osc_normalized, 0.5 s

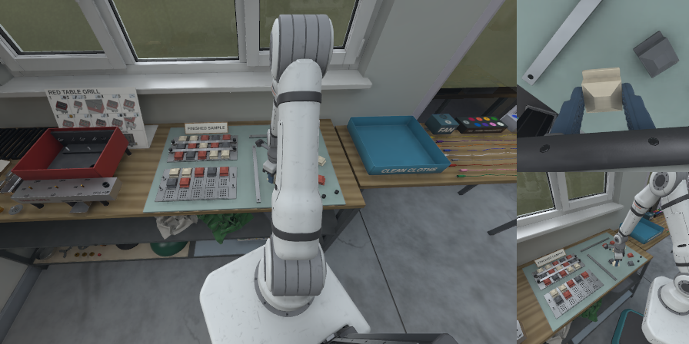R 431 -186 81, 0 0 -100, 43 -90 0, 39. Base. Head -27 52. Camera -9 116 793, 55 -28 -79, -46 -89 0

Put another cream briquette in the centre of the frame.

[0.345, 0.606, 0.049, 0.001, 0.001, -0.453, 0.43, 0.000, 0.000, 0.000, 0.000, 0.000]
